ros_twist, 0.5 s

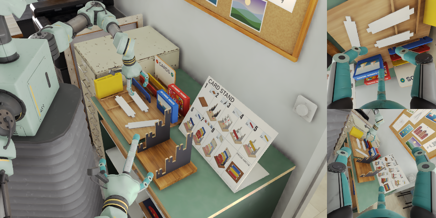R 423 -250 366, 8 99 -11, 97 -5 26, 142, tips 0 -82 147, 71 41 147, -71 41 147. L 366 375 168, 11 14 -98, -70 72 2, 72, tips 0 44 146, 38 -22 147, -38 -22 147. Base. Camera 527 -797 1017, -2 76 -64, 100 3 1

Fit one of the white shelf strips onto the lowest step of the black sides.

right_twist: {linear: {x: 0.000, y: 0.001, z: 0.000}, angular: {x: 0.00, y: 0.00, z: 0.00}}
right_gripper: {position: 0.142}
right_thumb: {thumb_x: 0.000, thumb_y: 0.000, thumb_z: 0.000}
right_index: {index_x: 0.000, index_y: 0.000, index_z: 0.000}
right_middle: {middle_x: 0.000, middle_y: 0.000, middle_z: 0.000}
left_twist: {linear: {x: 0.011, y: 0.092, z: -0.077}, angular: {x: -0.15, y: -0.01, z: 1.56}}
left_gripper: {position: 0.073}
left_thumb: {thumb_x: 0.000, thumb_y: 0.000, thumb_z: 0.000}
left_index: {index_x: 0.000, index_y: 0.000, index_z: 0.000}
left_middle: {middle_x: 0.000, middle_y: 0.000, middle_z: 0.000}
cmd_vel: {linear: {x: 0.000, y: 0.000}, angular: {z: 0.000}}
